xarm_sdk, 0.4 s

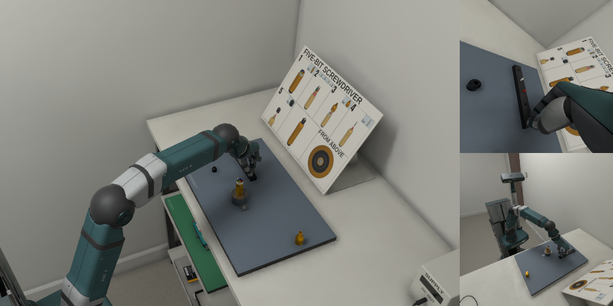R 673 117 46, 10 -19 -98, 90 44 0, 0, tips 15 38 124, 16 54 126, 7 44 70. Camera 4 -702 1068, 43 60 -67, 82 -57 1
arm.set_servo_cartesian([672.6, 116.6, 46.0, 180.0, 12.3, 116.3])
arm.set_gripper_position(0)
arm.move_thumb(15.0, 38.4, 124.3)
arm.move_index(16.2, 54.4, 125.6)
arm.move_middle(6.6, 44.0, 70.3)

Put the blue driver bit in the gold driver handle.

arm.set_servo_cartesian([672.1, 116.0, 63.8, 180.0, 12.3, 116.3])
arm.move_thumb(15.2, 41.8, 123.5)
arm.move_index(16.7, 51.4, 124.7)
arm.move_middle(6.6, 44.0, 70.1)
